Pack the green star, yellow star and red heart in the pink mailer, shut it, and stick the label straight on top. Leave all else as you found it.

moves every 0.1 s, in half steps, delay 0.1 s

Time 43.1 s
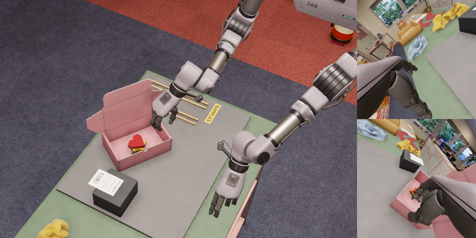C550 R511864546500600500419500442034t515522625i523571625m505571625r489540566l473537559e578815627 L560867470500600500545500589096t515512623i526395624m505394625r489460566l473463559e636773519

R500500500500500500500t500504499i500498500m500498500r500500499l500501500
R500504500t500498500i500501500m500501500r500500501l500500501
R500516500i500501500m500501500
R498530502t499500500i500499500m500499500
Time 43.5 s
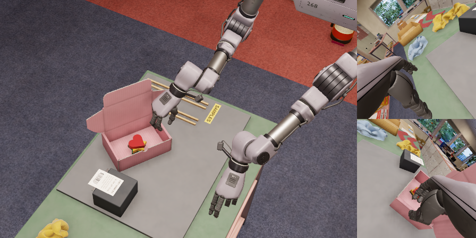C550 R511864546500600500419500442029t515525624i522569625m505569625r489540566l473538560e578815627 L560867470500600500545500589096t515512623i526395624m505394625r489460566l473463559e635773519

R498538502t500502500i500499500m500499500
R498540500t500508498i500496499m500496499r500500498l500500498
R500536500t500502500i500498500m500498500r500500499l500500499
R500530500t500503501i500497501m500496501
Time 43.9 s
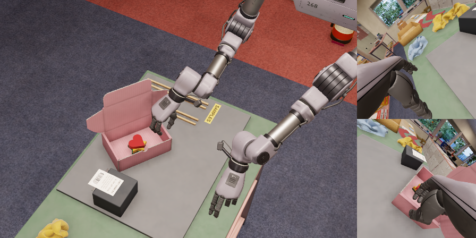C550 R511872546500600500419500442024t515529623i522567625m505567625r489540565l473537559e579815626 L560867470500600500545500589096t515512623i526395624m505394625r489460566l473463559e635773519

R500520500i500498501m500497501r500500501l500500501
Rt500503500i500496500m500495500
Rt500505500i499494500m500494500
Rt500505500i499494500m500495500
